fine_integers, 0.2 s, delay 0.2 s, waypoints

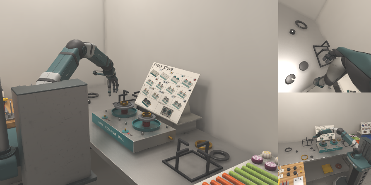R 514 -576 164, 1 1 -100, 59 -81 0, 66, tips 15 6 124, 24 87 125, 7 87 126. Base. Camera -1035 274 695, 79 -54 -29, -56 -83 1
51413,-57555,16425,-29808,-9789,-130,6646,1525,582,12441,2384,8717,12509,673,8739,12552,0,0,0

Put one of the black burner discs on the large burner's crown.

57235,-57877,9425,-29832,-9887,-184,6696,1533,547,12441,2381,8737,12508,670,8759,12554,-76,-1,4
